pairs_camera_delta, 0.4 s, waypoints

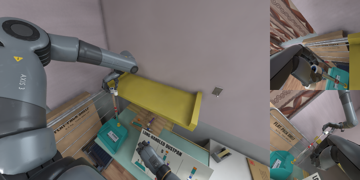R 27 314 494, -29 21 93, -53 -84 2, 0, tips 15 42 122, 24 52 125, 6 52 125, -13 51 121. L -151 -10 618, -1 79 61, 99 -9 13, 26, tips 17 -24 124, 25 -65 125, 6 -69 124, -14 -61 121. Head 29 38. Camera 1698, 0 -79 -62

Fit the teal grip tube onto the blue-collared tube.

R: thumb thumb_x=+1 thumb_y=+1 thumb_z=+0 index index_x=+0 index_y=-1 index_z=+0 middle middle_x=+0 middle_y=-2 middle_z=-1 ring ring_x=+0 ring_y=+0 ring_z=+0 | L: position x=-5 y=-35 z=-37 rotation rx=+0.5 ry=+3.5 rz=-1.1 grip=+15 thumb thumb_x=+0 thumb_y=+7 thumb_z=+0 index index_x=+1 index_y=-11 index_z=+0 middle middle_x=+0 middle_y=-6 middle_z=+0 ring ring_x=-1 ring_y=-14 ring_z=+0
